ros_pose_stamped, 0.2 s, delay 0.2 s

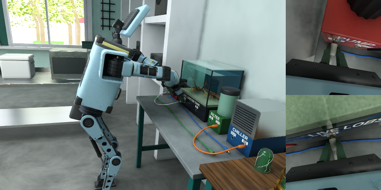R 645 40 854, 50 1 -87, 1 -100 0, 17. L 643 301 856, 50 2 -87, 1 -100 -1, 17. Base. Camera -108 -1413 1415, 26 91 -31, 97 -25 6
right_pose: {position: {x: 0.6453, y: 0.0404, z: 0.8544}, orientation: {x: -0.967, y: -0.006, z: -0.256, w: 0.003}}
right_gripper: {position: 0.0174}
left_pose: {position: {x: 0.6432, y: 0.3012, z: 0.8564}, orientation: {x: -0.966, y: -0.006, z: -0.257, w: 0.007}}
left_gripper: {position: 0.0174}
base: {forward: 0.0000, left: 0.0000, turn_left: 0.000}

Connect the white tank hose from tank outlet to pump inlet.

right_pose: {position: {x: 0.6575, y: 0.0404, z: 0.8554}, orientation: {x: -0.965, y: -0.008, z: -0.261, w: 0.004}}
right_gripper: {position: 0.0000}
left_pose: {position: {x: 0.6540, y: 0.3022, z: 0.8564}, orientation: {x: -0.966, y: -0.007, z: -0.259, w: 0.007}}
left_gripper: {position: 0.0000}
base: {forward: -0.0001, left: 0.0000, turn_left: 0.000}
